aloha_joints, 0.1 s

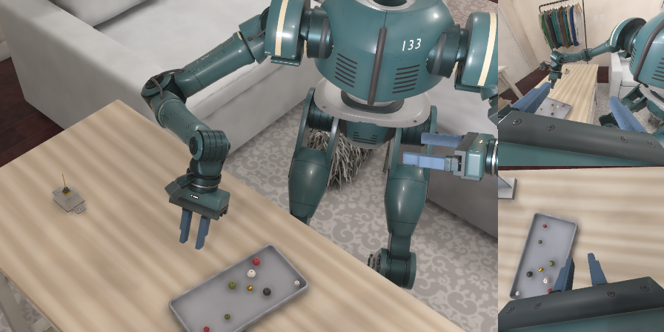R joints 45 53 -41 110 -131 92 51, 511 -307 106, 42 -9 -90, -21 -98 0, 26. L joints 43 34 -13 111 -59 87 -57, 377 102 335, -20 -95 -24, -90 28 -33, 110. Torso joints 284. Base. Camera 1274 7 1119, -69 -18 -70, -25 97 0
[0.759, 0.600, -0.218, 1.934, -1.023, 1.516, -1.001, 1.00, 0.785, 0.928, -0.715, 1.923, -2.294, 1.607, 0.892, 0.24, 0.284, 0.000, 0.000, 0.000]

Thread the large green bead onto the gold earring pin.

[0.758, 0.600, -0.218, 1.934, -1.022, 1.516, -1.002, 1.00, 0.827, 0.802, -0.790, 1.872, -2.336, 1.585, 0.818, 0.24, 0.284, 0.000, 0.000, 0.000]
